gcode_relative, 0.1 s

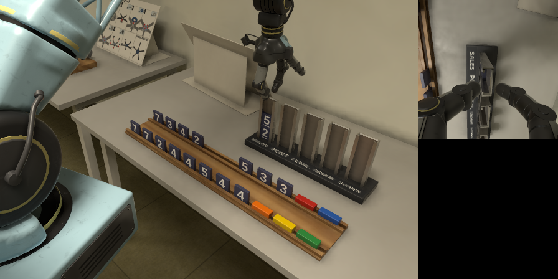R 832 -132 206, 12 -3 -99, 94 -31 13, 22, tips 0 -24 176, 30 125 157, 0 21 179, -30 125 157. Camera -118 -383 678, 74 36 -56, 43 -90 0

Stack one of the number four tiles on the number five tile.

G91 G1 X-15.2 Y1.2 Z4.0 A0.0 B0.0 C0.0 S21.8
